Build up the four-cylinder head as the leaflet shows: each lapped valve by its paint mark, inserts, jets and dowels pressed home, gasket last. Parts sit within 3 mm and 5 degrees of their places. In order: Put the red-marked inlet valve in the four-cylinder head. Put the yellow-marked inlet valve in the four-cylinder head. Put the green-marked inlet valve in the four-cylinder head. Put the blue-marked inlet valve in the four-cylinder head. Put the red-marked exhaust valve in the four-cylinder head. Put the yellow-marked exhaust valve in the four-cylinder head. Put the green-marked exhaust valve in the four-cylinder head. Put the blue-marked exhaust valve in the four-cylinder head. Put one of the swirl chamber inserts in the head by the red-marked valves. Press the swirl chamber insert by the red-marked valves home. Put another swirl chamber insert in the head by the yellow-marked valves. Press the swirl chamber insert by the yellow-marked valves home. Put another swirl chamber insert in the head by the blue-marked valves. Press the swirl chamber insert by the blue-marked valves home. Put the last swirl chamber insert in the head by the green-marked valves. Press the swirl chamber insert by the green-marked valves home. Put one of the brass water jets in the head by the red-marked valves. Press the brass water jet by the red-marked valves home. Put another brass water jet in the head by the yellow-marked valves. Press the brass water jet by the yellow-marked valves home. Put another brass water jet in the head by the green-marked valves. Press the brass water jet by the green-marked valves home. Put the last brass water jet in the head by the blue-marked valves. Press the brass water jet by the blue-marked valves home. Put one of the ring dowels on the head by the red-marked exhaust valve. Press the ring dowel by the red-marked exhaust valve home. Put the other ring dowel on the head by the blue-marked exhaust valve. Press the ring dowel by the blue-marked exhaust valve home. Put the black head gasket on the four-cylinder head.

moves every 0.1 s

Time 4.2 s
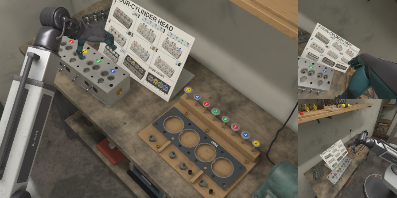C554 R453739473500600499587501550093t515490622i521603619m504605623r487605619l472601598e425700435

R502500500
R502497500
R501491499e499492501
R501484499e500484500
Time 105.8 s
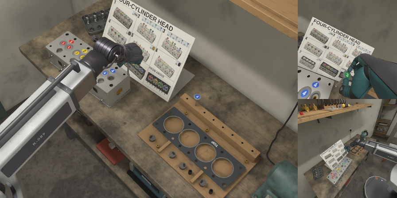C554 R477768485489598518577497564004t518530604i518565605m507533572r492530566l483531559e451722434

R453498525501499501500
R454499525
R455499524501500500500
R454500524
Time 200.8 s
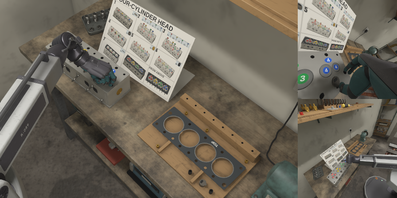C554 R456790477507599488598491485033t517523622i524571623m506572623r491531578l482532571e417740459

hold
Rt498501500
hold
Rt497501500
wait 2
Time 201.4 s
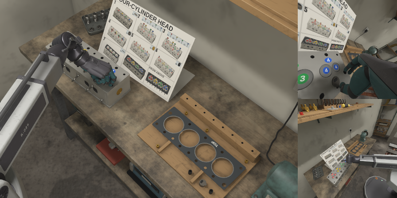C554 R456790477507599488598491485032t514524622i524571623m506572623r491531578l482532571e418740459

R501501500
Rt500499500
R500500500t501499500
Rt502499500
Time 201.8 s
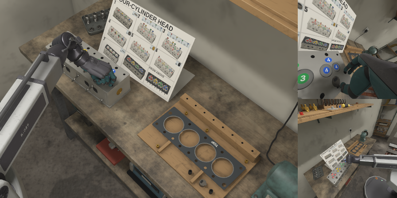C554 R456791477507599488598491485032t513524622i524571623m506572623r491531578l482532571e417740459

R501500500
Rt502499500
R501500500t501499500
hold
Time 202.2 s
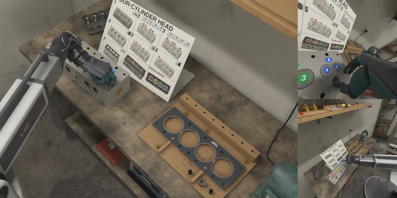C554 R455791477507599488598491485033t515524622i524571623m506572623r491531578l482532571e417740459

hold
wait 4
R501500500
hold
hold
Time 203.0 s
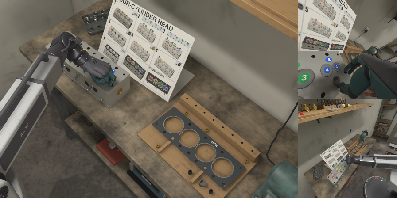C554 R455791477507599488598491485033t515523622i524571623m506572623r491531578l482532571e417740459

R501500500
Rt500500501
hold
R501500500
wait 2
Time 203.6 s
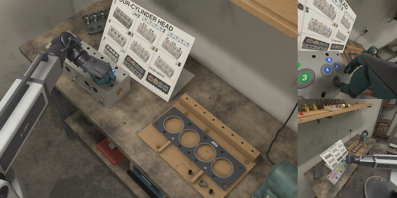C554 R455790477507599488598491485033t515524622i524571623m506572623r491531578l482532571e417740459

hold
Rt500499500
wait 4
R501500500
hold
Rt501498499
R501499500
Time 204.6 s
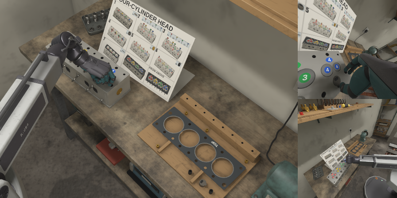C554 R455790477507599488598491485033t515524622i524571623m506572623r491531578l482532571e417740459

hold
R501498500t500501500
R501498499
R501498499
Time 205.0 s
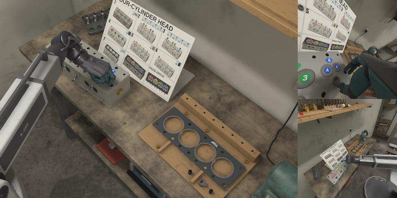C554 R455790477507599488598491485033t515523622i524571623m506572623r491531578l482532571e417740459

hold
hold
hold
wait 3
R504500503
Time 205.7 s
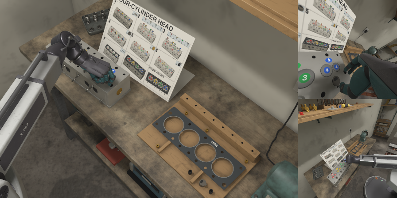C554 R455789477507599488598491485033t515524622i524571623m506572623r491531578l482532571e417740459

R506500506
R507500508
R507500509
R506501506
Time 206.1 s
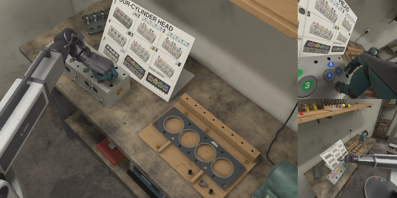C554 R457790481507599488598491485033t515524622i524571623m506572623r491531578l482532571e419740463

R503503502
R501505499
R501507499
R501509499
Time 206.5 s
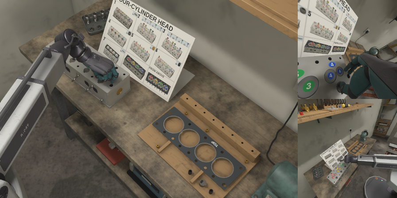C554 R457791481507599489599491485031t515525621i524571623m506572623r491531578l482532571e419741463

R502511499t500498501
Rt500498502
R503510499t500497503
Rt500496503
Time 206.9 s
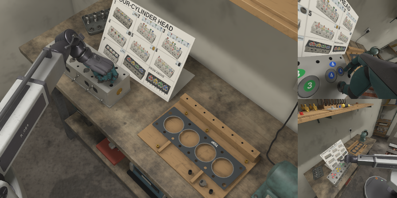C554 R457791481506599489599492485031t514526620i524571623m506572623r491531578l482532571e420741463

hold
Rt501495503
hold
R502509498i500501500m500499500
R502505498t501497501i500502500m501500500
R502500498t501502500i500499500m500497499r500500498l501500499
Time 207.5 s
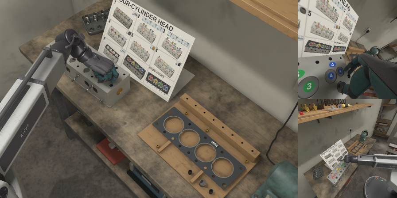C554 R457791481506599489599493485032t514525621i524572623m506572623r491531578l482532571e420740463

R501495498t502509498i499495500m500494499r500499496l501499496
R500491498t502515496i499492499m500492498l502499496
R500492499t501513496i499493499m500493498r500499496l502499496
Rt499493502i501503500m500504501r500501503l500501502
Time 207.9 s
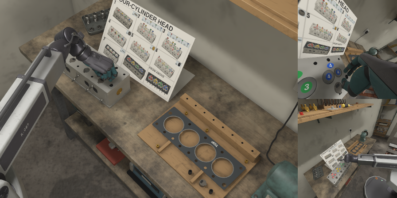C554 R457788481507599488599491485013t516536618i523565622m506564621r492530575l483531566e419739463

Rt499488504i501505501r500501503l500501502
Rl500500504
Ri500502501l500500502
Rt500495501i500506501m500498499
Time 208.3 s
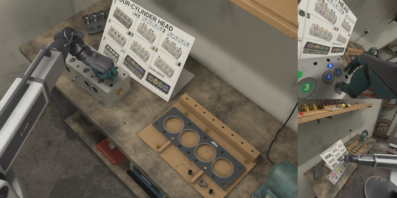C554 R457788481507599488598491485030t515525622i524570623m506570622r492531578l482531569e419738463

Rt500487502i497516500m499486492
Rt500477502i496525498m499473479
Rt500470499i493526495m500471469l500501501
Ri495518495m501482477
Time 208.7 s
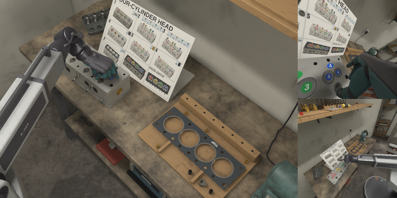C554 R457788481507599488598491485046t515509624i521590623m505550609r492531578l482532569e419738463

Ri496509497m501493485
Rt500495499m501497493
hold
R503499498t500502500i500498500m500499498
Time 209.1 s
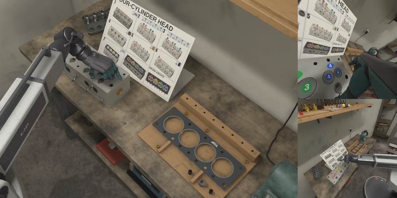C554 R457788481507599488598491485064t515490622i516603619m506536588r492532578l482532570e419739463

R509497494500498500500t500506500i500495501
R517495489501495501500t500509500i500493502
R528496480501491501500t500511500i499491503
R537498472501488500500t500510498i499491501
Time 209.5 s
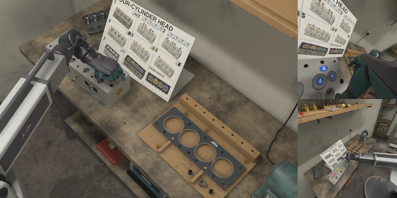C554 R464787476507599489599492492052t515499622i516596621m506536587r492532578l482532570e425737456

R541501468501486500500t500511490i500489493
R542503466501485501500t500511487i500489488
R542505464501485501500t500509488i501489485
R542506463501484500500t501509492i501490490
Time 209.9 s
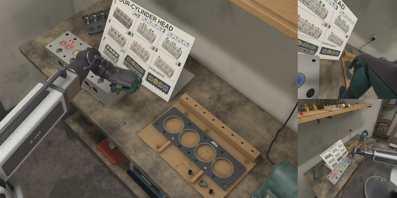C554 R482788462507599492599494514031t515513610i515581611m506536587r492532578l482532570e438737437

R542506463501483500500t502509494i502490494
R541507462501483501500t501505497i501497498
R540508461501483501500t500504498i500498499
R540509460501482501500t500502499
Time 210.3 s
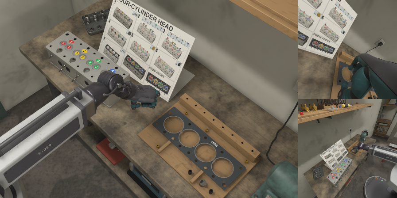C554 R499791446507600495592495538019t517521605i517574605m506536587r492532578l482532570e454739417

R539509460501482501500t500503499i500496499m500500499r500500499
R538509460501482501500t500501500i500499500m500500499r499500500
R537510459501482501500t500501500
R537510459500482501500t500504499i500496499m500499499r500499498l501500499
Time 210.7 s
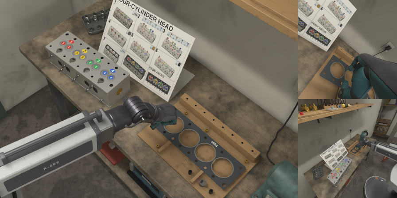C554 R514795430505600499579496562016t517523604i517572605m506536586r491532578l482532570e471742397

R536511459500482501500t500501500i500499501m500500501r500500499l500500501
R535511459500483501500t500502500i500498500m500500501
R534512458499483502500t500499500i500500501m500501501
R533513457499483502500
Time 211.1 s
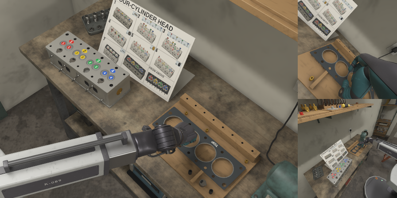C554 R529799412503600500560498580013t517525604i517571605m506536587r491532578l481532570e490746380

R532513457499483501500
R531514457499484501500
R530516458499485502500
R528517459499486502500
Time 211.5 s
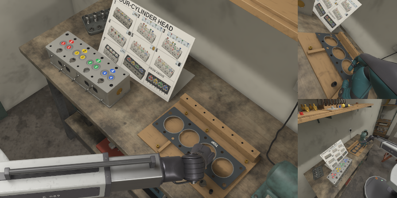C554 R540805396501600500542499591014t517525604i517571606m506536587r491532578l481532570e510751363

R523516465499489501500
R516515475499492501500
R509511486499495500500
R504507494
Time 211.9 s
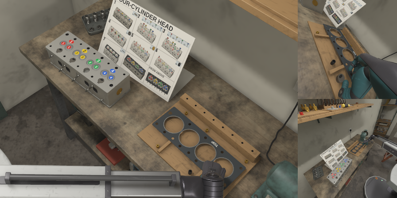C554 R549812382500600500526500596014t517525604i517571606m506536587r491532578l481532570e521757353

hold
R501501500500500500500
hold
hold
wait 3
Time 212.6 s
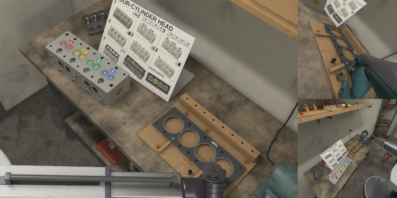C554 R549813382500600500526500597014t517525604i517571606m506536587r491532578l481532570e521757352

R497505501
R494510501
R495511501
R498511501
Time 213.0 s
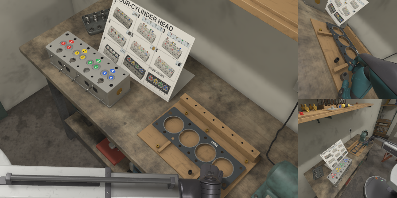C554 R547816382500600500526500597014t517525604i517571606m506536587r491532578l481532570e520760353

R500508501
R501505500
hold
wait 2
Rt500503500i500496499
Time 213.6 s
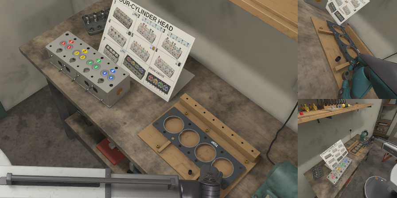C554 R548818382500600500526500597014t517525604i517570606m506536587r491532578l481532570e520762353

Rt501505500i501495499
Ri501495499
Ri501495499
Rt500502500i500495499
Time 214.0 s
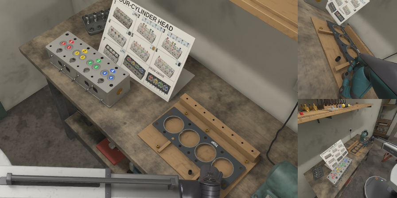C554 R548818382500600500526500597007t518529604i518565605m506536587r491532578l481532570e520762353

Rt500499500i500499500l501500500
Rt500502499i500497499m500499496r500499496l501500497
Rm500498496l502499496
Rt500504498i501495498m500498496r500499496
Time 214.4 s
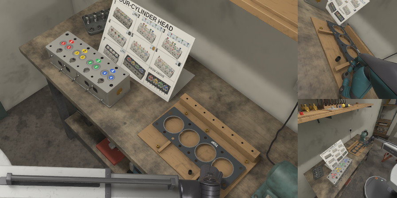C554 R548818382500600500526500597006t518529604i518565605m506535583r491531575l482531567e520762353

Rt500504499m500498496r500499496l502500496
Rm500498496r500499496l502500496
Rm500499496r500499496l501500496
Rm500499496r500499496l501499496
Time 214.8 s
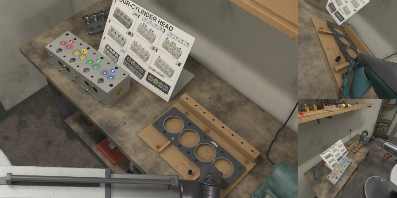C554 R548818382500600500526500597004t518529604i518564605m506533579r491530572l483531562e520762353

R499497502m500499496r500499496
R498490503500501500500t500503498m500499496r500499496
R492485510500504500500t500504498i500495498m500500497r500500496l500501499
R483482522500507500500t500502499i500496499l500501500
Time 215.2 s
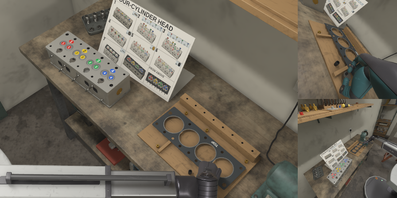C554 R545813385500600500530500595002t518530604i518563605m507532574r492529568l483531559e517759354

R474482533500510500500i501497499m500501501r500501499l500501502
R470484539500513500500m500501503l501500504
R469486542500514500500i501496498r500500501
R468487543501514500500
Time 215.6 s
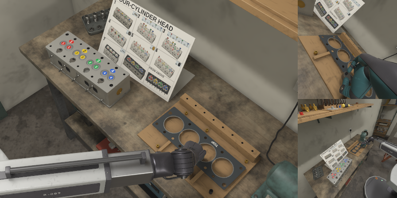C554 R532807402500600499548500588003t518531604i519564605m507533577r492529570l483531561e500752369

R468488544501515500500i501495497r500500498l500500501
R468488545501516501500t500503498i501494497m500500499r500500497
R468489545501516500500m500499497l501500499
R468490545501516500500r500500496l501500499
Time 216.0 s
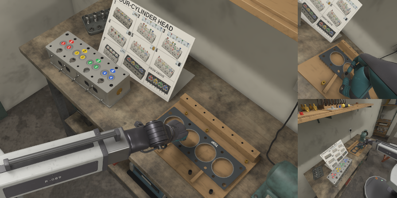C554 R518802421500600500567500574002t518531604i519563605m507533575r492529568l483531561e482748386

R468490545500517500500l501500499
R468490545500517500500m500500498
R467490545501517500500
R466491544502517501500
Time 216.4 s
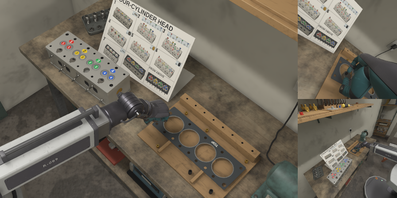C554 R504797440500600500583500555002t518531604i519563605m507533573r492529567l483531559e465744404

R466492543501518501500
R465492542501518501500
R464492541501517500500
R463493540500517500500
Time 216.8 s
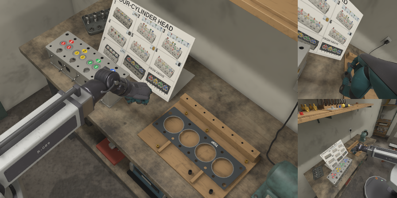C554 R488794458501600500595499532002t518531604i519563605m507533573r492529567l483531559e449741424

R463493540500517501500
R462493539501517501500
R460494537501517501500
R458495536500516501500
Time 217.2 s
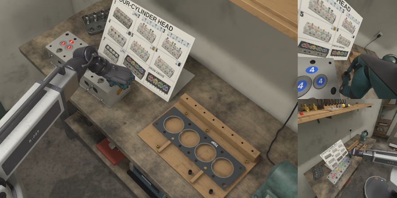C554 R470791475501600500600499506002t518531604i519563605m507533573r492529567l483531559e434739444

R458496534500515501500
R456496532500515501500
R454497529500515502500
R454498527500514502500
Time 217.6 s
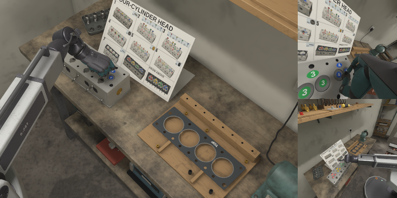C554 R453790487501600500599499486002t518531604i519563605m507533573r492529567l483531559e418738463

R457500522500512501500
R464503516500509501500
R475504510500506502500
R487504505500504502500
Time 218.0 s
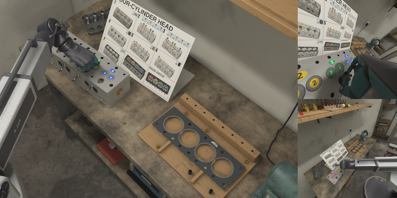C554 R436791495501600501596500472002t518531604i519563605m507533573r492529567l483531559e405738474

R495503501t499502499
R500502500t499501499i501495497m500500502r500500499l501500502
Rm500500503r500500501l501500503
Ri500495498m500501504r499500502
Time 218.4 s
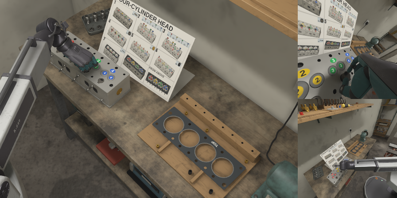C554 R435791495500600500596500471002t518530605i519563605m507533575r492529568l483530560e404739475

Rm500501503l500501503
hold
hold
hold
R502499499
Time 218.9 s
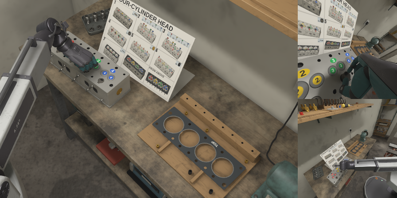C554 R436791495500600500596500471003t518530605i518563605m507534577r491530570l482531562e404739475

hold
hold
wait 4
R500501499500499500500
R500503499500498500500
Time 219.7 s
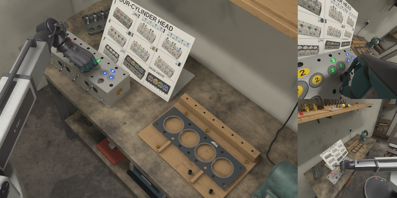C554 R435792495500600500596500472003t518530605i518563605m507534577r491530570l482531562e404739474

R500503499
R501503499
R501503500
R502503500
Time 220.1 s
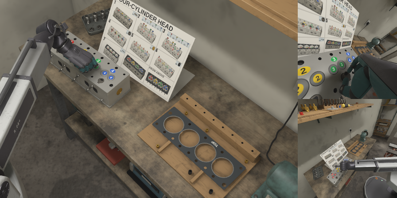C554 R435793495500600500596500473003t518530605i518563605m507534577r491530570l482531562e404740474

R501504499
R501505499
hold
R501504498t498502499i501495498m500500501
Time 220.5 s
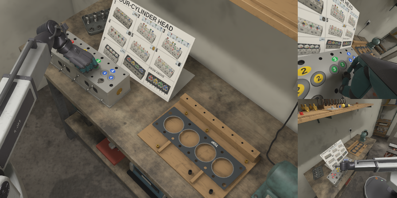C554 R436794495500600500596500473003t519530604i518563605m507534577r491530570l482531562e404741474

Rt498503499
Ri501494497m500500499r500500498l501500500
Rm500499497r500500497l501500499
R501502499t499504498r500500496l501500498
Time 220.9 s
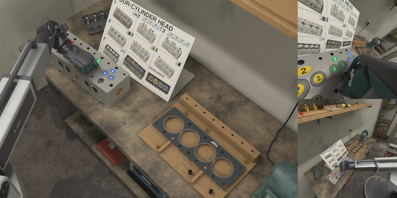C554 R436794495500600500596500473003t518530605i519563604m507533576r492530569l482531561e404741474

Rm500499497
Rm500500498r500500496l501500499
hold
hold
R501502499
